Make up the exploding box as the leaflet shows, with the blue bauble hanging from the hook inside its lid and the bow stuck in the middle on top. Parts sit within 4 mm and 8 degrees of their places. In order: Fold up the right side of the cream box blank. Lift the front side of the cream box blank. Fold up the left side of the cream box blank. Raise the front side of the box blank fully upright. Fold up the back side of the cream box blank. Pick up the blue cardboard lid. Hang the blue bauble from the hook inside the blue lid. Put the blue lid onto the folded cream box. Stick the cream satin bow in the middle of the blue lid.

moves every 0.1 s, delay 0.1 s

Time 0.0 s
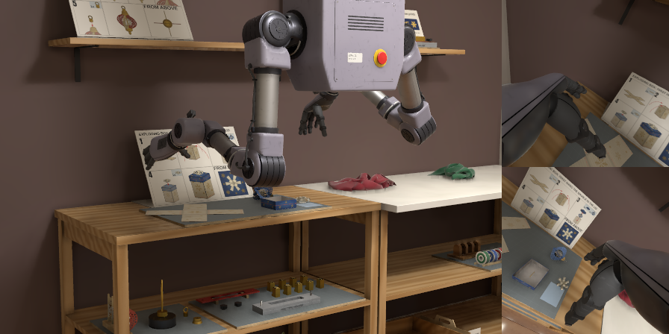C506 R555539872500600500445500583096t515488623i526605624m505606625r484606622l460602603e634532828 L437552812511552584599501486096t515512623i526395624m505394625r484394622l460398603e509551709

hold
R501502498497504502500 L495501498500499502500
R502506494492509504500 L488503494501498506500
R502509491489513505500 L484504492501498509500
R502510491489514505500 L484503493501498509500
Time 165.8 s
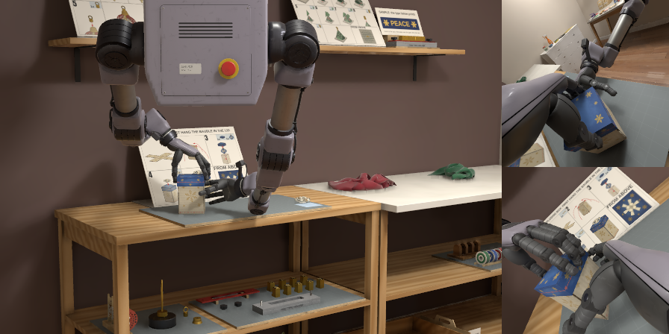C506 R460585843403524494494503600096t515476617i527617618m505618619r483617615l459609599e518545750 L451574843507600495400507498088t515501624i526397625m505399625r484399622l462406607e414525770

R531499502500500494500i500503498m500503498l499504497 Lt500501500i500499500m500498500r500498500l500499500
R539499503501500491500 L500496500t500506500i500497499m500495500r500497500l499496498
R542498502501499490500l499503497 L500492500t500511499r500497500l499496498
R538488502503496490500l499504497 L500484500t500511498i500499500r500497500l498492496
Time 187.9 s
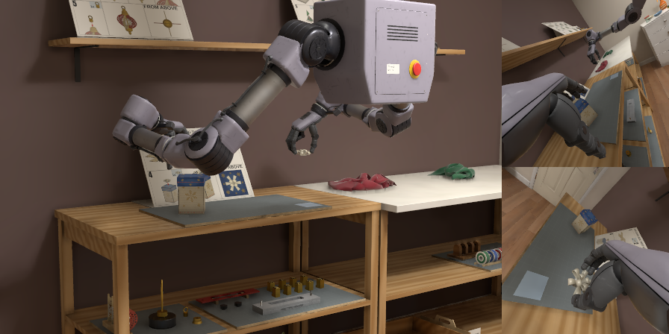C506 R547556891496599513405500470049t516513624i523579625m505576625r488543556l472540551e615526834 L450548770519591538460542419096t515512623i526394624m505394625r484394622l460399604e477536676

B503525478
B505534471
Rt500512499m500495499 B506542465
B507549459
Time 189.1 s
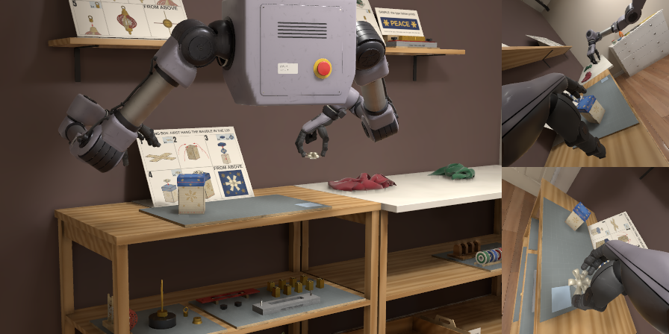C506 R554556864501599514400500509049t515513624i523578625m505576625r488543556l472540551e597526787 L418548789532591527431542440096t515512623i526394624m505394625r484394622l460399604e410536691

B511564445
B510559449
R501499501 B508554453
B507548459
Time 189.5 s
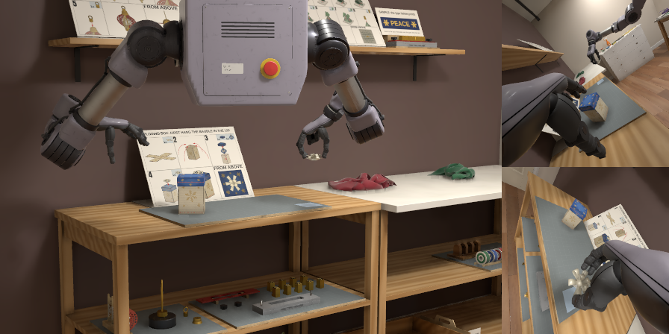C506 R554556852504599513403500525049t515513624i523578625m505576625r488543556l472540551e583526769 L407547801535591522423542452096t515512623i526394624m505394625r484394622l460399604e383536706

B506541465
B504532472
B503524479
B502516487
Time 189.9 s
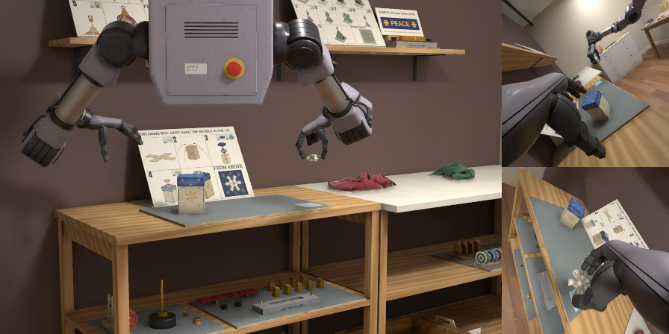C506 R553556846505599513406500534049t515513624i523578625m505576625r488543556l472540551e573526759 L401547809537591518418542460096t515512623i526394624m505394625r484394622l460399604e367536718

B501507494
hold
hold
hold
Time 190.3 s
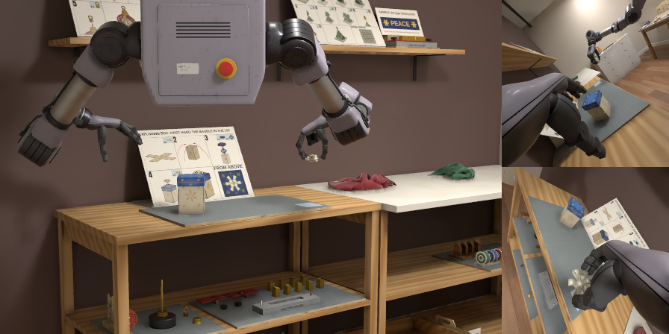C506 R553556844505599513407500536049t515513624i523578625m505576625r488543556l472540551e570526757 L401547811538591518418542462096t515512623i526394624m505394625r484394622l460399604e363536721

hold
hold
Rt502512499
hold
hold
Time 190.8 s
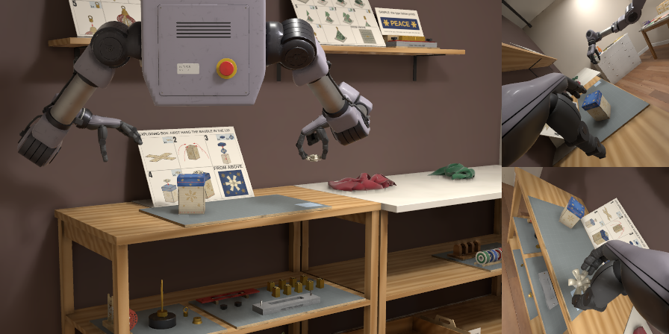C506 R553556844505599513407500536049t515513624i523578625m505576625r488543556l472540551e570526757 L401547811538591518418542462096t515512623i526394624m505394625r484394622l460399604e364536721

hold
hold
hold
R493500500500499500500
R483500500500497500500
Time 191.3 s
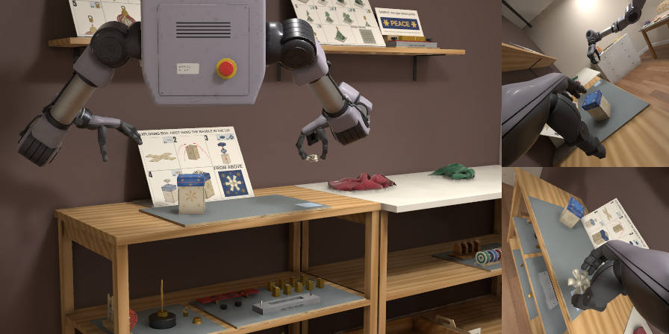C506 R552556844505599513407500536049t515513624i523578625m505576625r488543556l472540551e570526757 L401547811538591518418542462096t515512623i526394624m505394625r484394622l460399604e363536721

R469500500500495500500
R458499500500493500500
R452499500500492500500
R451499501500492500500
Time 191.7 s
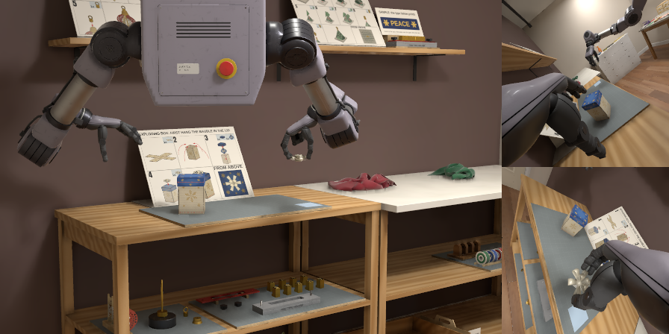C506 R538556844504599513404500528049t515513624i523578625m505576625r488543556l472540551e563529759 L401547811538591518418542462096t515512623i526394624m505394625r484394622l460399604e363536721

R449500501500492500500
R450500501500492500500
R449501500500492501500
R451502500500494501500
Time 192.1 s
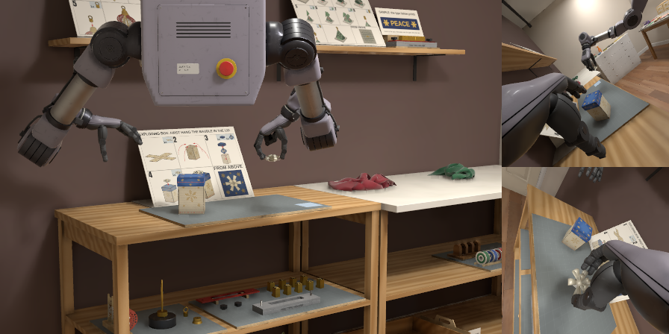C506 R516556845503599514401501516049t515513624i523578625m505576625r488543556l472540551e549531763 L401547811538591518418542462096t515512623i526394624m505394625r484394622l460399604e363536721

R450503500500495500500
R451503500500495500500
R450504500500495501500
R450504500500495501500
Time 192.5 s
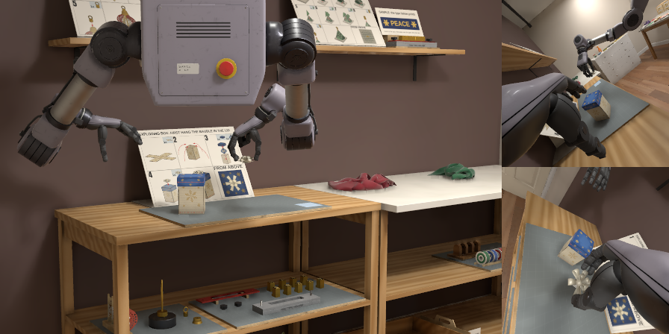C506 R494557844501599514400500508049t515513624i523578625m505576625r488543556l472540551e535532766 L401547811538591518418542462096t515512623i526394624m505394625r484394622l460399604e363536721

R451505500500496500500
R450505501500496500500
R449505501501496500500
R451505500501497500500
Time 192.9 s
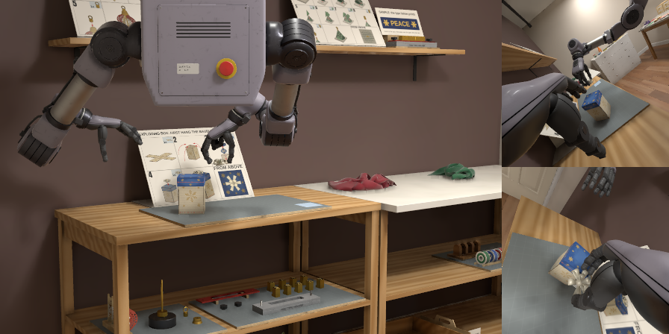C506 R472559845500599513400500501049t516513624i523578625m505576625r488543556l472540551e520530768 L401547811538591518418542462096t515512623i526394624m505394625r484394622l460399604e363536721

R451506499500497500500
R455506500500497501500
R472503501
R491501500
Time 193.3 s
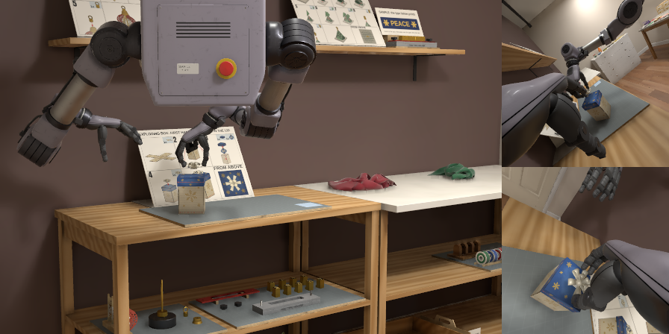C506 R452562844500599513400500497049t516513624i523578625m505576625r488543556l472540551e508524770 L401547811538591518418542462096t515512623i526394624m505394625r484394622l460399604e363536721

hold
Rt500512499
R500500500
hold
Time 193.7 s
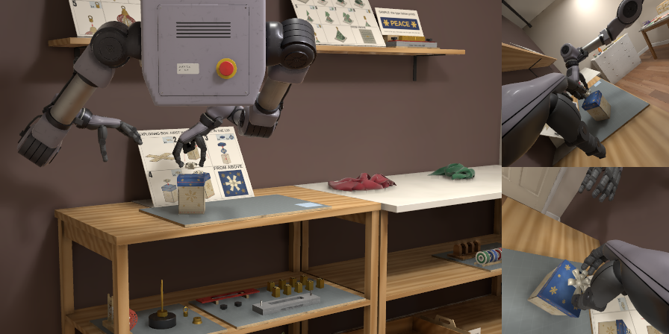C506 R451562844499599514400500497049t515513624i523578625m505576625r488543556l472540551e506523770 L401547811538591518418542462096t515512623i526394624m505394625r484394622l460399604e363536721

hold
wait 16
Rt502513499
hold
hold
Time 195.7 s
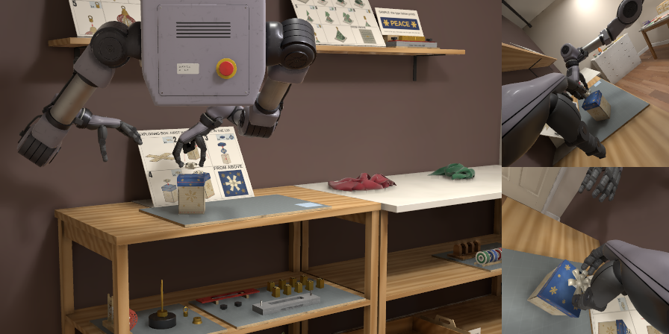C506 R451562844499599514400500497049t515513624i523578625m505577625r488543556l472540551e506523770 L401547811538591518418542462096t515512623i526394624m505394625r484394622l460399604e363536721

hold
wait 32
Rt500512499m500496500
hold
hold
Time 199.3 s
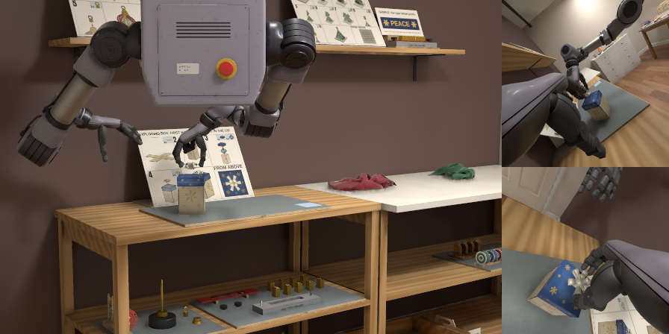C506 R451562844499599514400500497049t515513625i523578625m505577625r488543556l472540551e506523770 L401547811538591518418542462096t515512623i526394624m505394625r484394622l460399604e363536721

hold
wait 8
Rt502512499i500494500m500495499
hold
hold
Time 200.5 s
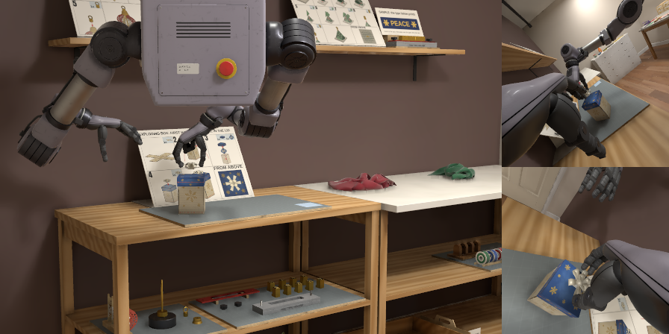C506 R451562844499599514400500497049t514514625i523579625m505577626r488543556l472540551e506523770 L401547811538591518418542462096t515512623i526394624m505394625r484394622l460399604e363536721

hold
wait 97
Rt500512498i500493499m500494498
hold
hold
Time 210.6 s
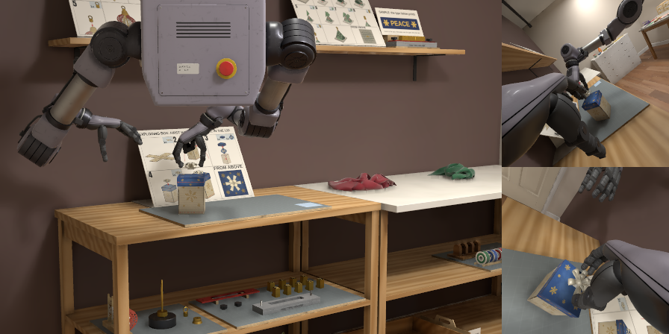C506 R451562844499599514400500497049t515514625i523579626m505577626r488543556l472540551e506523770 L401547811538591518418542462096t515512623i526394624m505394625r484394622l460399604e363536721

hold
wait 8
Rt502513498m499495499
hold
hold
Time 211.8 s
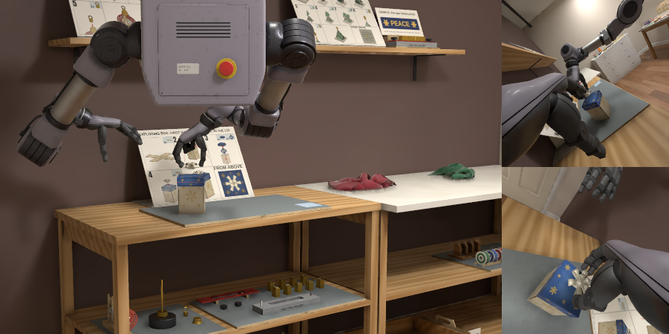C506 R451562844499599514400500497049t514513624i523578626m505576625r488543556l472540551e506523770 L401547811538591518418542462096t515512623i526394624m505394625r484394622l460399604e363536721

hold
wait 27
Rt502512499m499495499
hold
hold
